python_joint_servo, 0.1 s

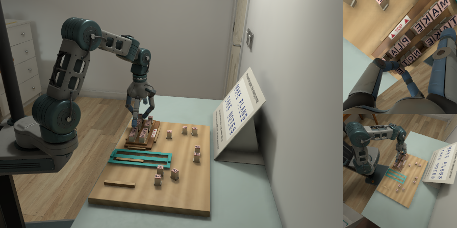R joints 45 -90 20 101 0 59 -121, 450 159 84, 0 0 -100, -97 23 0, 16, tips 0 -17 157, 121 0 141, 0 18 157, -118 0 143. Torso joints 539. Base. Camera 427 -978 635, 13 89 -43, 99 -12 3
arm.servo_j([0.780, -1.575, 0.357, 1.763, 0.002, 1.025, -2.113])
arm.gripper.move(0.016)
arm.move_thumb(0.000, -0.017, 0.157)
arm.move_index(0.121, 0.000, 0.141)
arm.move_middle(0.000, 0.018, 0.157)
arm.move_ring(-0.118, 0.000, 0.143)
torso.move(0.539)
base.move(0.000, 0.000, 0.000)

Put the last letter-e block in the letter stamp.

arm.servo_j([0.783, -1.577, 0.370, 1.775, 0.002, 0.998, -2.113])
arm.gripper.move(0.013)
arm.move_thumb(0.000, -0.016, 0.157)
arm.move_middle(0.000, 0.017, 0.156)
arm.move_ring(-0.118, 0.000, 0.144)
